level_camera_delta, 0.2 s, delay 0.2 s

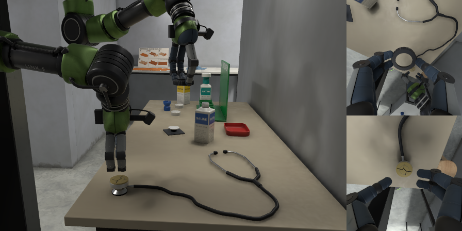R -123 276 598, 0 100 0, 12 0 -99, 47, tips 0 -33 129, 12 32 131, -12 31 130. L 28 90 739, 0 100 0, 37 0 -93, 46, tips 0 32 145, 12 -31 146, -12 -31 146. Base. Camera 344, 0 25 97, 100 -1 0

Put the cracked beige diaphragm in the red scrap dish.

R501535497500500500501t500500500i500500499m500500500 L500500500500500500485t500487497i500509498m500510498 B500500500
